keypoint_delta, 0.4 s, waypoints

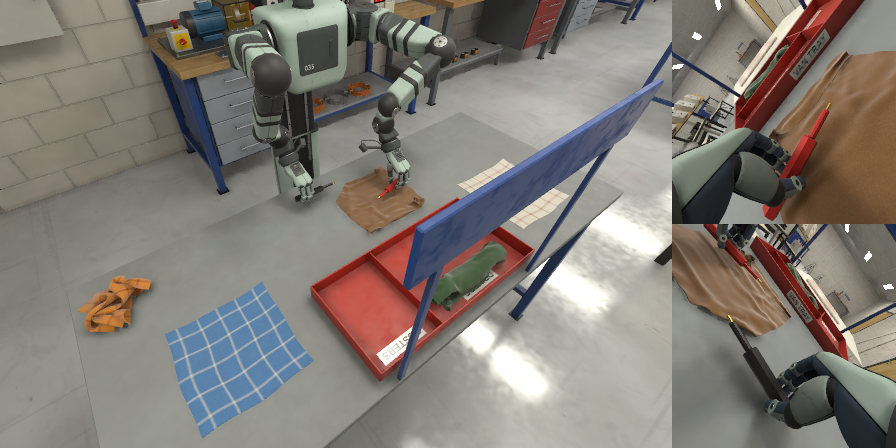R -109 734 842, -1 100 0, 65 0 -76, 13, tips 13 27 104, 18 52 105, 3 52 105, -10 51 102. L 192 739 900, 0 100 0, -60 0 80, 12, tips 14 -25 104, 18 -51 106, 3 -49 105, -11 -47 102. Base. Camera 770, -1 72 69, 100 1 0

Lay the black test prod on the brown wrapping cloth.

R500499501508500489491500509t500520492i498488496m500496498r500496498 L496499498508500491493500510t500481493i499512496m501505498r501503499 B500500500
